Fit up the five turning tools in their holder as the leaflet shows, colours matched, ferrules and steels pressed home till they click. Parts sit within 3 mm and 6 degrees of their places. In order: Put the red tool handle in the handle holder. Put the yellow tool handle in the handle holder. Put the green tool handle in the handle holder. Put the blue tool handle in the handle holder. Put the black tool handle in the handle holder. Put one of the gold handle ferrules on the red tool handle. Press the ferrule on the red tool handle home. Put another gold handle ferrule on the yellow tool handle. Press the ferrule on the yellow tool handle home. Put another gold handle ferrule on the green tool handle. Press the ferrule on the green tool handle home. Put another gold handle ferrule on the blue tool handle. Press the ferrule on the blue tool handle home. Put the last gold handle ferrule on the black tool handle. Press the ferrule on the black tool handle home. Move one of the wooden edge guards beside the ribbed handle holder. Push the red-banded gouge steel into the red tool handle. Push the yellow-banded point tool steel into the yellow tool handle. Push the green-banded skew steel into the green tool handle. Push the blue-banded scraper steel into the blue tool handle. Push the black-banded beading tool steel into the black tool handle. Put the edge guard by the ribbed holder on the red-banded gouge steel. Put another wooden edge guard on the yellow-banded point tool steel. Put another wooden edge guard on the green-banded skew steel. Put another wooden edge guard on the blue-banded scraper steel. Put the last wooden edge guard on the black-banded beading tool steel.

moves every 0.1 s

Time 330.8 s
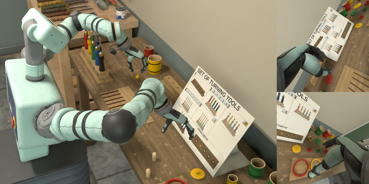C536 R533722494500600500596500474080t513490603i518589604m503590605e485659431 L497713588500600500400500504031t513483604i520439605m505438605e426682646

hold
hold
L498498501
hold
L498499501
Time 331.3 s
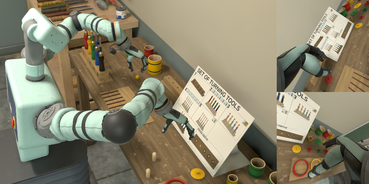C536 R533722494500600500596500474080t513490603i518589604m503590605e485659431 L497713589500600500400500504031t513483604i520439605m505438605e426682646

hold
hold
hold
B498496500
B492485499
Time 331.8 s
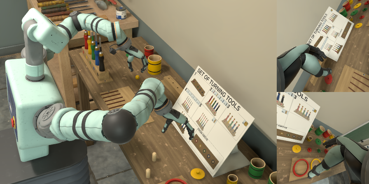C536 R533722494500600500596500474080t513490603i518589604m503590605e485659431 L497714589500600499400500504031t513483604i520439605m505438605e426682645

B485472499
B481462499
B479459498
B481464498
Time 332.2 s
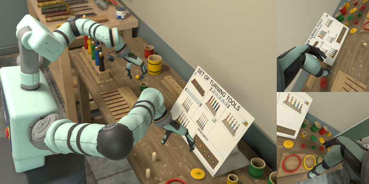C536 R532721479500600500596500473080t513490603i518589604m503590605e483659413 L496713574500600499400500504031t513483604i520439605m505438605e425681628

B487476499
B495490500
hold
hold
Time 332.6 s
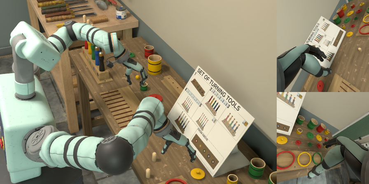C536 R531722469500600500596500473080t513490603i518589604m503590605e483659408 L496713564500600500400500505031t513483604i520439605m505438605e424682622

hold
hold
hold
hold
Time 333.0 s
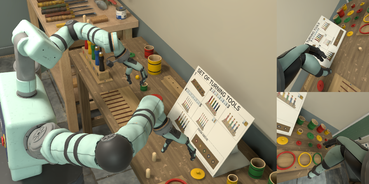C536 R531722468500600500596500473080t513490603i518589604m503590605e482659406 L496713563500600500400500505031t513483604i520439605m505438605e425682622

hold
hold
hold
L502490492
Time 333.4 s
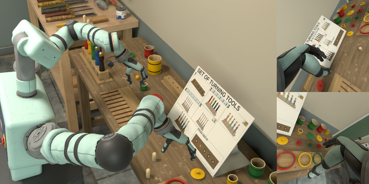C536 R532722469500600500596500473080t513490603i518589604m503590605e483659407 L496714564500600499400500505031t513483604i520439605m505438605e425682622

L506480482
L512474473
L517474465500501500500
L520481460
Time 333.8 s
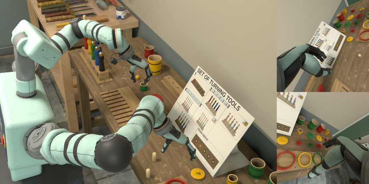C536 R531722469500600500596500473080t513490603i518589604m503590605e483659407 L501704553499600500400499505031t513483604i520439605m505438605e434675613

L521491458500501499500
L519509460500501499500
L516525465
L512537472
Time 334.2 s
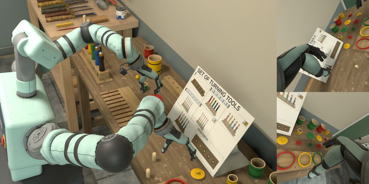C536 R532722468500600500596500473080t513490603i518589604m503590605e483659407 L511707535499600500400499506031t513483604i520439605m505438605e447675599

L509544480
L506548486500501499500
L504550490
L502551492
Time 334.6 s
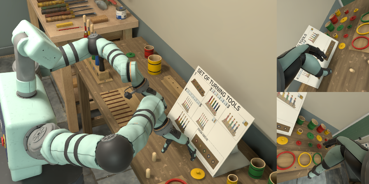C536 R532722469500600500596500473080t513490603i518589604m503590605e483659407 L514728528500600501400500507031t513483604i520439605m505438605e452687594

L501551494
L501551496
L500550497
L499548498
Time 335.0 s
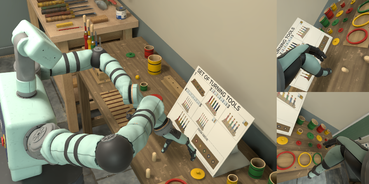C536 R532722468500600500596500473080t513490603i518589604m503590605e483659406 L516752526500600501400500507031t513483604i520439605m505438605e454702592

L499545499
L499536500
L499525500
L498512500
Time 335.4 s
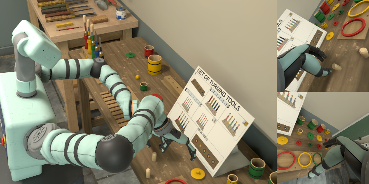C536 R532722469500600500596500473080t513490603i518589604m503590605e483659407 L516768525500600500400500507031t513483604i520439605m505438605e453713590

hold
hold
hold
L499506499499500500500
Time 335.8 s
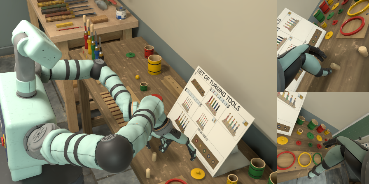C536 R532722468500600500596500473080t513490603i518589604m503590605e483659407 L516770525500600500400500507031t513483604i520439605m505438605e453713590

L499514499
L498517499
L498517499
L498515500
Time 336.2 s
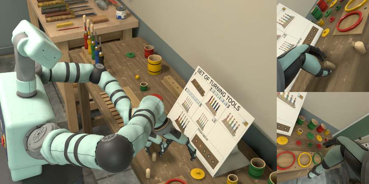C536 R532722469500600500596500473080t513490603i518589604m503590605e483659407 L515778524500600500400500507031t513483604i520439605m505438605e452718588

L499512501
L499506501
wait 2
Lt500497500i500502500m500503500
Lt500494500i500504500m500505500
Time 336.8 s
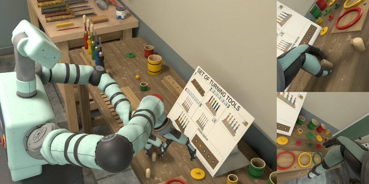C536 R532722469500600500596500473080t513490603i518589604m503590605e483659407 L516781525500600500400500507031t513483604i520439605m505439605e452721588

hold
Lt500495500i500504500m500505500
Lt500496500i500504500m500505500
Lt500496500i500504500m500505500
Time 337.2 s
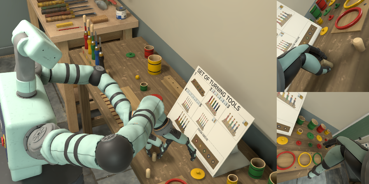C536 R532722469500600500596500473080t513490603i518589604m503590605e483659407 L516781525500600500400500507019t513476605i520444605m505445605e452721588

Lt500496500i500504500m500505500
Lt500496500i500504500m500505500
Lt500496500i499504500m500505500
Lt500499500i499500500m500501500
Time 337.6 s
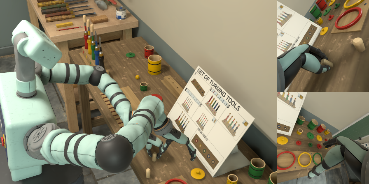C536 R532722469500600500596500473080t513490603i518589604m503590605e483659407 L516781525500600500400500507012t513474605i521447605m505450606e452721588

Lt500495498i499501499m500501499
Lt501490497i499503499m500503498
Lt501488496i499505499m500504498
Lm500505498
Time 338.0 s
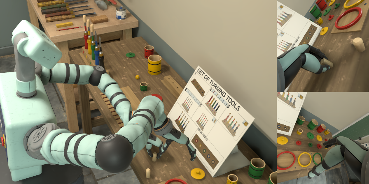C536 R532722469500600500596500473080t513490603i518589604m503590605e483659407 L516781525500600500400500507011t513472604i520447605m506450605e452721588

Li499506498
hold
Lt500491497
L498496501
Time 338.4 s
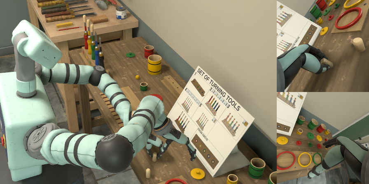C536 R532722469500600500596500473080t513490603i518589604m503590605e483659407 L516781525500600500400500507010t513472604i520447605m506450605e452721588

L498486502500498500500
L497475506500496500500
L492467517500492500500
L487463527500489500500
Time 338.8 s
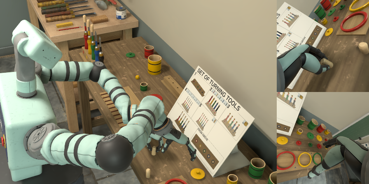C536 R532722468500600500596500473080t513490603i518589604m503590605e483659407 L514771528500600500400500500010t512472604i520447605m506450605e451716592

L484463534500489500500
L483464538500489500500
L481467540500489501500e483473529
L481469541500490501500
